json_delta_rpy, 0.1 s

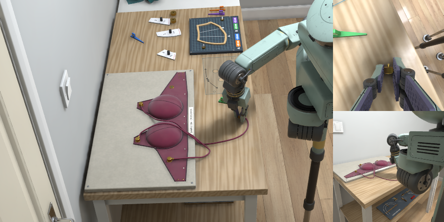R 388 -213 28, -18 -24 -96, -80 60 0, 15. Base. Camera 798 1261 1366, -7 -76 -65, -98 16 -8

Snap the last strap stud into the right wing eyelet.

{"arm": {"position": {"x": 0.1, "y": -0.1, "z": 3.9}, "grip": 0.11}}
